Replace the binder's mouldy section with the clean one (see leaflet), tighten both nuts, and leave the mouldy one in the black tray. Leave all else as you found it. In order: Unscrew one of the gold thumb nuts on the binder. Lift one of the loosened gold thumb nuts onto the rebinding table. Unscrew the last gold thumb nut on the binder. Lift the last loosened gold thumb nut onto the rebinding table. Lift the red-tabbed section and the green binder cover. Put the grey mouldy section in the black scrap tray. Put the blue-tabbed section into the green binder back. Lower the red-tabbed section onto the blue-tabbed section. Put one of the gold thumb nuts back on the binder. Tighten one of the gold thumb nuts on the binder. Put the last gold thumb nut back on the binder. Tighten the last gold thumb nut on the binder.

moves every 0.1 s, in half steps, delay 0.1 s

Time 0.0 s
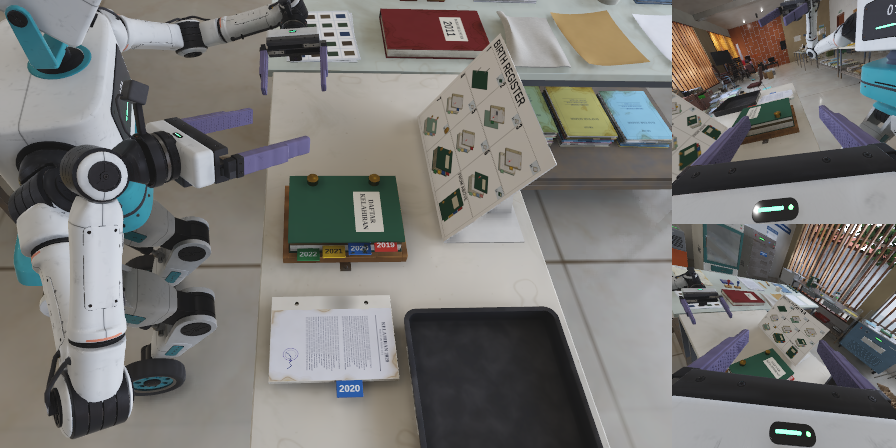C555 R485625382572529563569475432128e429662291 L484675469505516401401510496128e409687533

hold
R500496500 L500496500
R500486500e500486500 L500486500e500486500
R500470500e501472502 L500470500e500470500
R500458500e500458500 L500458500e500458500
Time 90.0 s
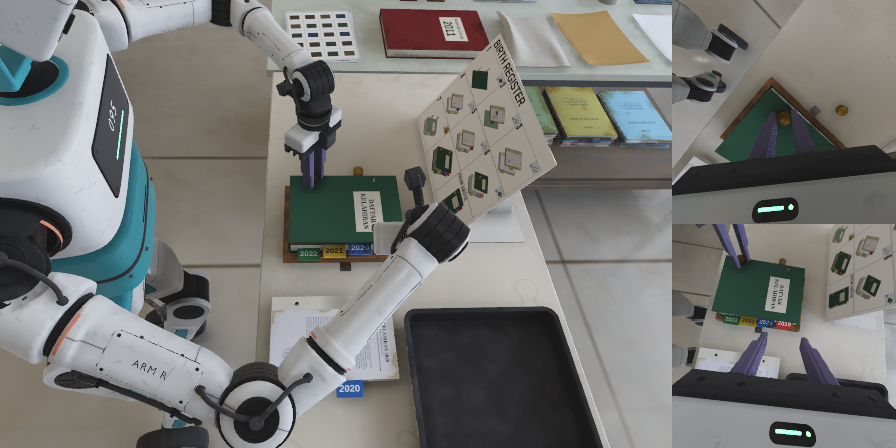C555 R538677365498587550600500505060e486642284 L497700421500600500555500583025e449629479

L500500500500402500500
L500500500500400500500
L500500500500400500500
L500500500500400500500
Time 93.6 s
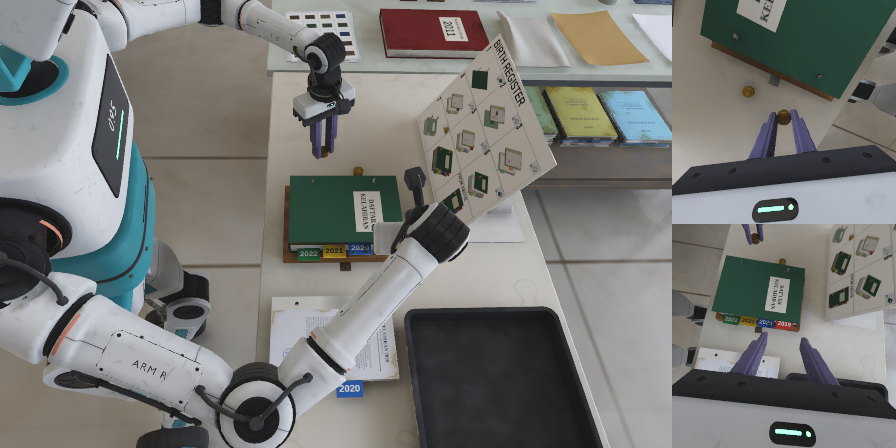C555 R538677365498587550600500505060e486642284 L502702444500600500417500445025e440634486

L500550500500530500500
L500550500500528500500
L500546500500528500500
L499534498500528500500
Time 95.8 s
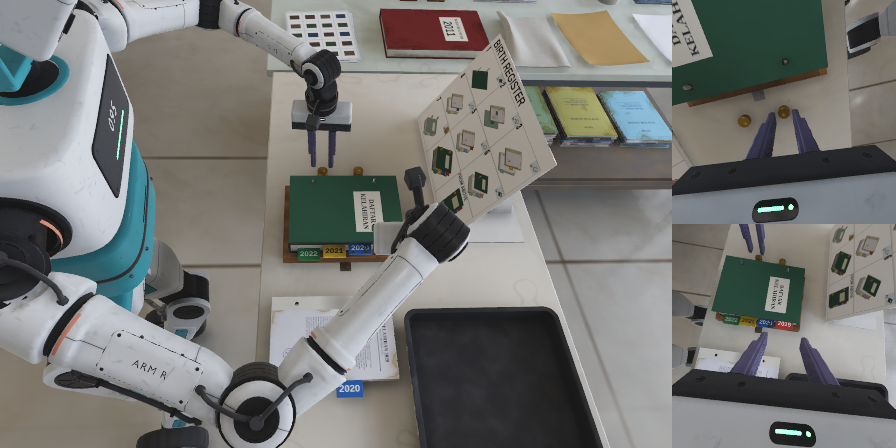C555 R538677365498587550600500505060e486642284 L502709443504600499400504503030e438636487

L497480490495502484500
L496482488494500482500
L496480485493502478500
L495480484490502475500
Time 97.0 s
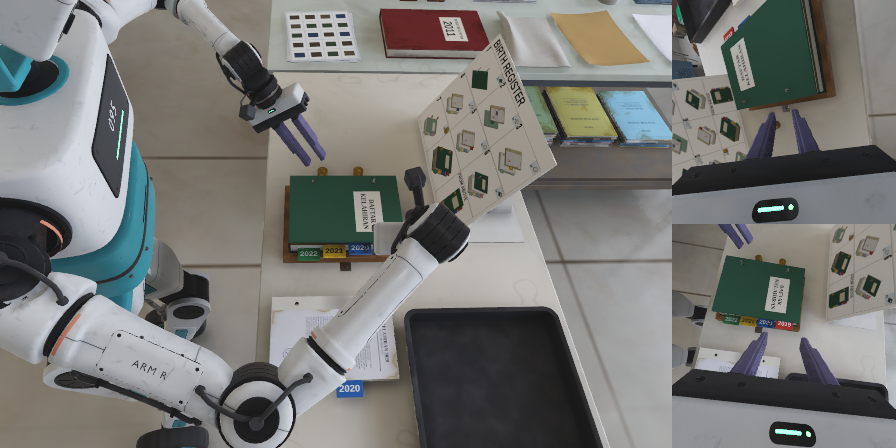C555 R538677365498587550600500505060e486642284 L498695432559578481420561502030e408633501

L491480479488502469500
L491482482492502473500
L492488486495502481500
L493492485495502487500e476514498
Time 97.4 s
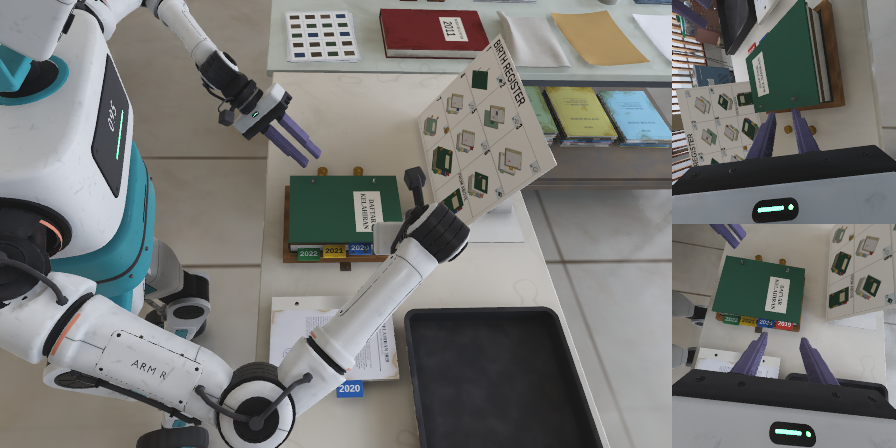C555 R537677365498587550600500505060e486642284 L497691429572565475433574498030e401633502

L495490487495502487500e468530495
L497490480495504487500e465550487
L499492476496506488500e460570478
L497494490497502490500e447578468
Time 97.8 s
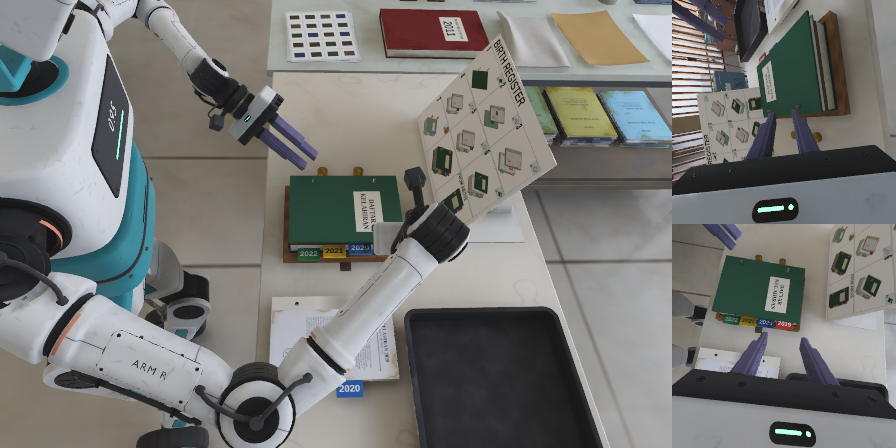C555 R538677365498587550600500505060e486642284 L496689425577556471440580497030e395640501

L495498504498498491500e442568464
L495498504498498491500e451552467
L498496497498498491500e461544470
L495494491496500488500e455552459
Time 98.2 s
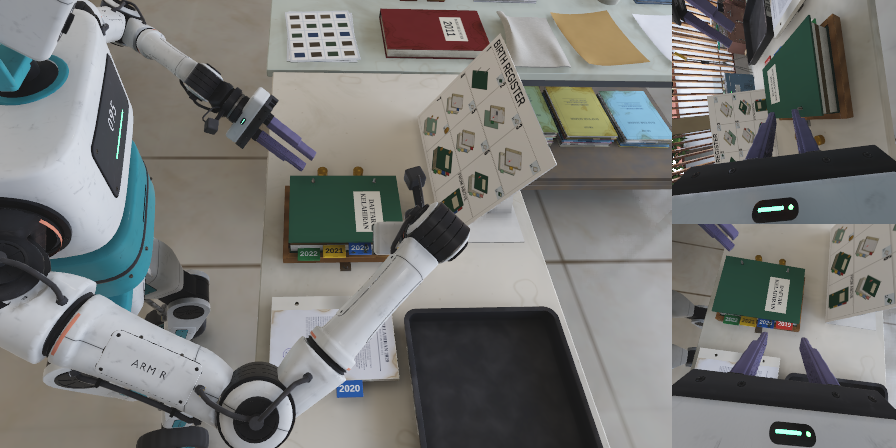C555 R538677365498587550600500505060e486642284 L495688425581551470446584496030e384653494

L491490482494500482500e433570433
L488490479493500478500e422572416
L488490479493500475500e428556417
L489494476494500477500e438538427
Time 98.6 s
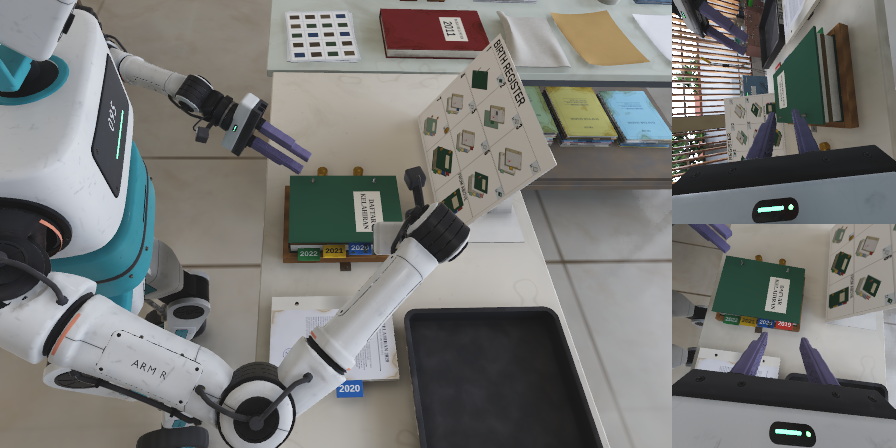C555 R537677365498587550600500505060e486642284 L493686421587538468458590492030e371667481

L487496474493502478500e451526437
R499510506 L487496474492502481500e459518448
R499534521 L489500476494500482500e467514455
R499552534 L487502474495500484500e474510460
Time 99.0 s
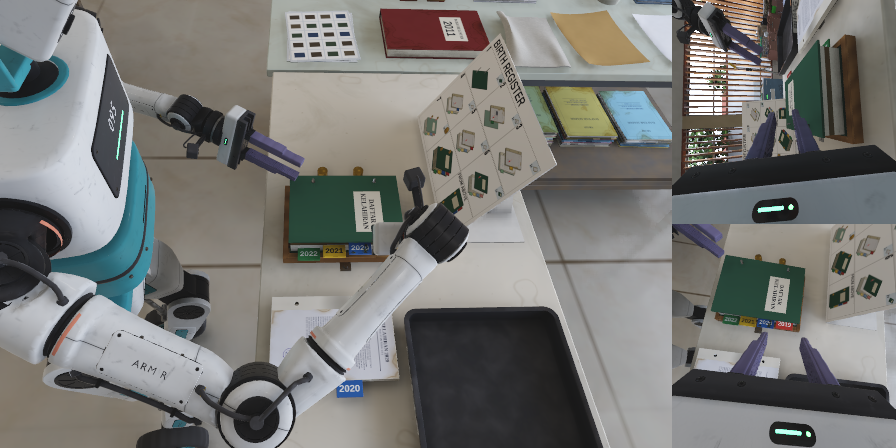C555 R537680367498587550600500505060e485643286 L490685415592520466474596487030e358674465

R499554534 L486506473496502485500e479506466
R498546530 L488508471496502485500e482506471
R500540526 L487514467495502487500
R500536523 L484518460495502487500
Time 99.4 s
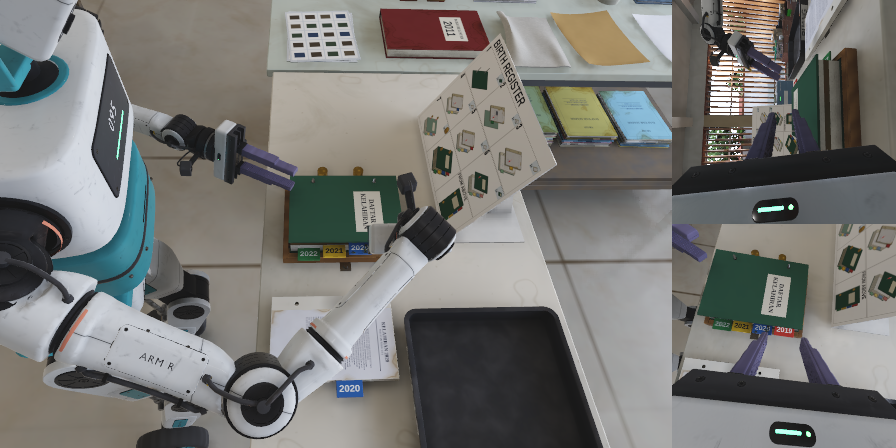C555 R537691374497587550600500505060e485647290 L487687409593509465485598484030e354675458

R499530518 L479524450494502482500e497508480
R498524514 L477528447492502481500e506510488
R499512508 L479528453495500484500e515510496
L484526464497502487500
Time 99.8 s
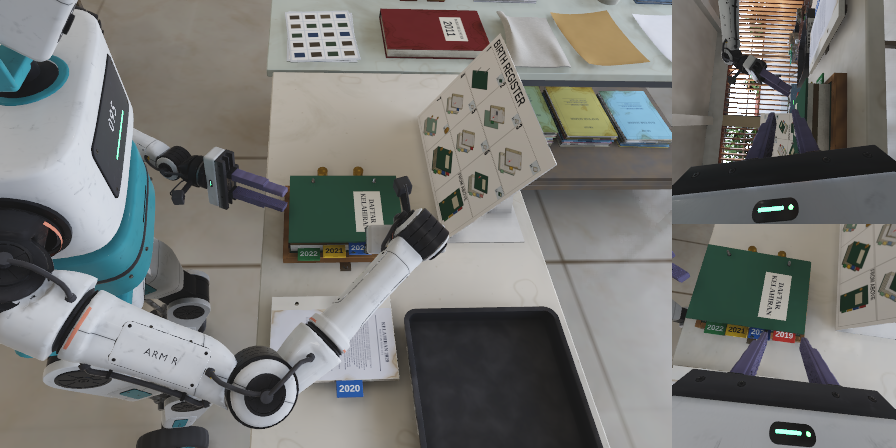C555 R537696377497587550600500505060e485649293 L482693398593495464498598480030e354677454

L491524482
L495520494499502498500
L499510498
L500502500500500500500
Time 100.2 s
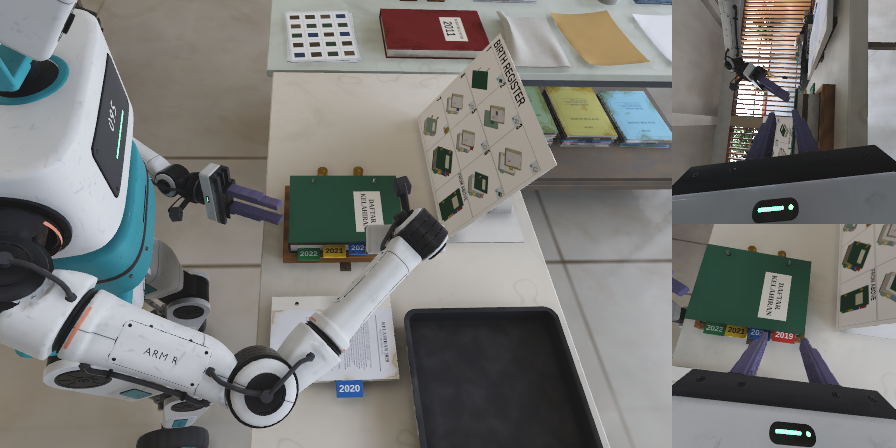C555 R537696377498587550600500505060e485649293 L481697396593491463501598479030e356678455

L500500500
hold
R501506502
R501520507
R500530510
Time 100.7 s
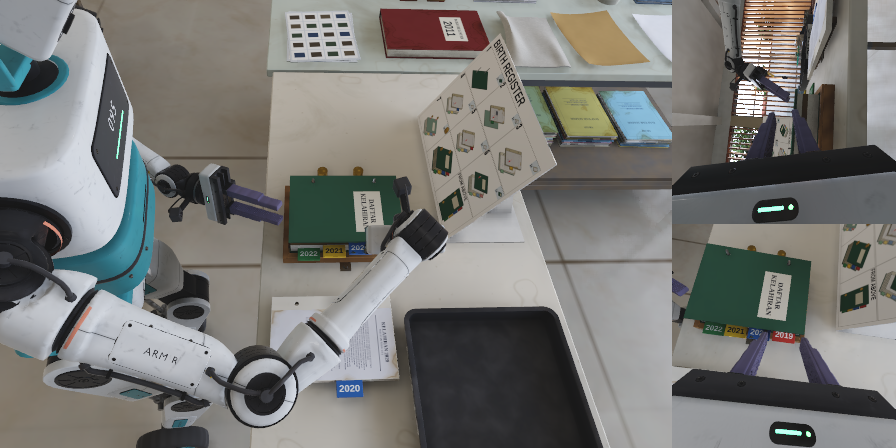C555 R537697377498587550600500505060e485649293 L481697396593491463501598479030e357678455

R500530510
R499524506
R500518503
R500512500
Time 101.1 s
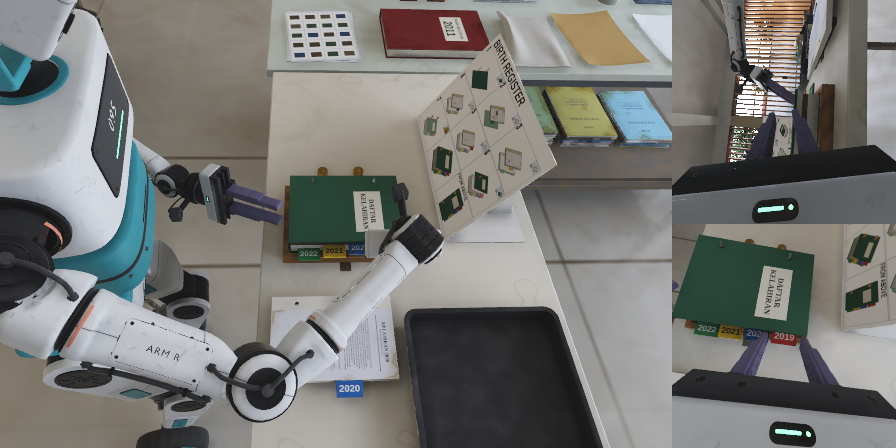C555 R537702379498587550600500505060e484651295 L481697396593491463501598479030e357678455

R500506500
hold
R500500500500500500460
R500500500500500500460
R500500500500500500460
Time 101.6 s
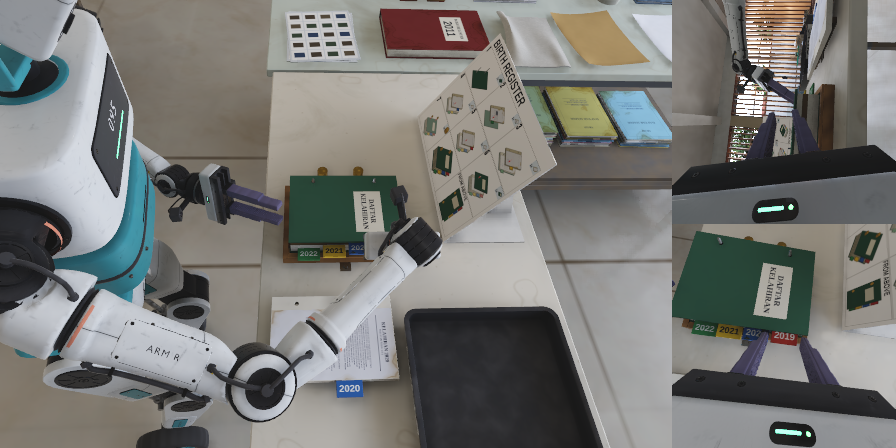C555 R537704379498587550600500505060e484652295 L481697396593491463501598479030e357678455

hold
R500500500500500500460
R500500500500500500490
R500500500500500500490
R500500500500500500490
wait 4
R500494500497500500500
R501486502492500499500
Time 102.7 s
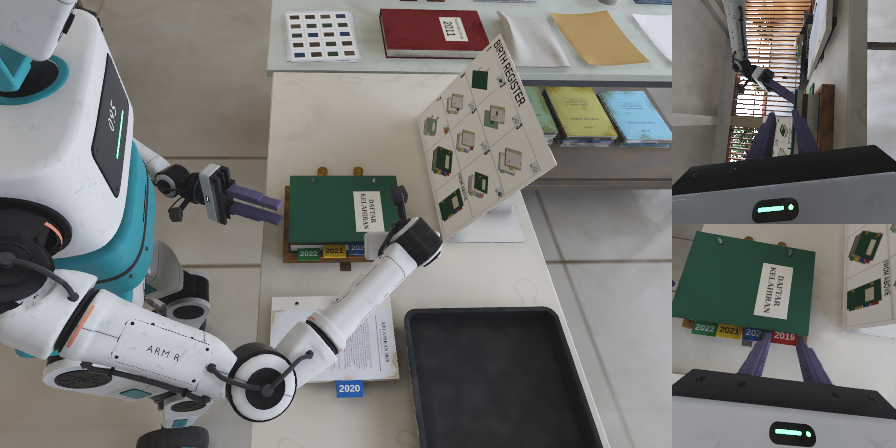C555 R537704379497587550600500505048e484652295 L481697396593491463501598479030e357678455

R501478502487500500500
R501474502486500498500
R501472502484500500500
R500470503483500498500
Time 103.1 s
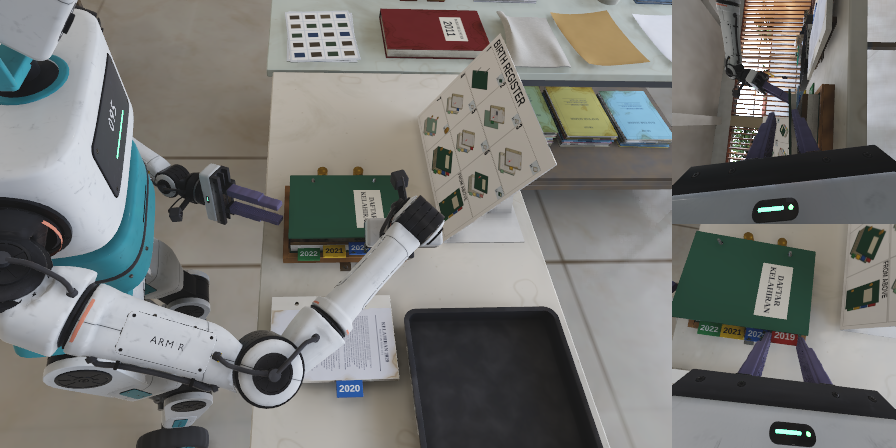C555 R537699379498591541600500505048e486648298 L481697396593491463501598479030e357678455

R500474503486500498500
R500480503492500499500
R500486503494500499500
hold
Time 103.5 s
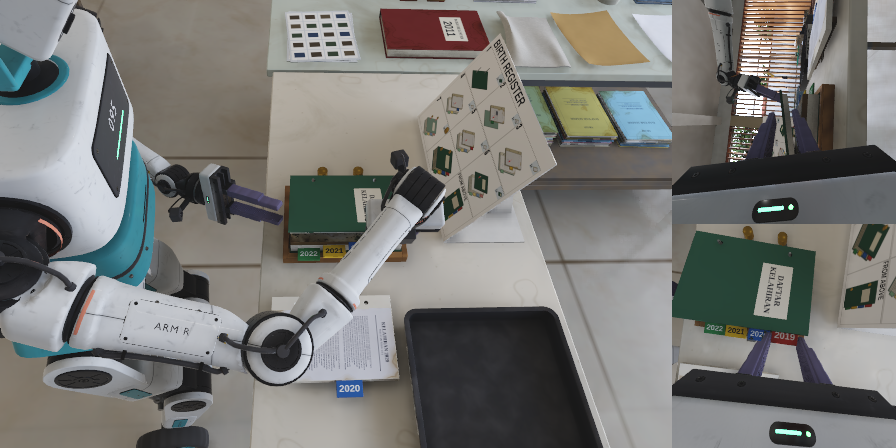C555 R537694380498595532600500505048e489643303 L481697396593491463501598479030e357678455

R501494502
hold
R500496500502500499500
R500498500
